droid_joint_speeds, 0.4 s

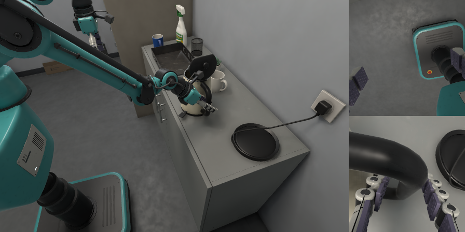R joints -18 66 141 -17 48 20, 811 23 106, 71 1 -71, 7 -100 6, 46. L joints 10 4 128 0 90 -10, 409 248 294, 0 0 -100, 0 -100 0, 116. Torso joints 252. Camera 546 -504 657, 13 68 -72, 97 -25 -6

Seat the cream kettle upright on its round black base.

[0.00, 0.00, 0.00, 0.00, 0.00, 0.00, 1.00, 0.00, 0.00, 0.00, 0.00, 0.00, 0.00, 0.00, 0.000]
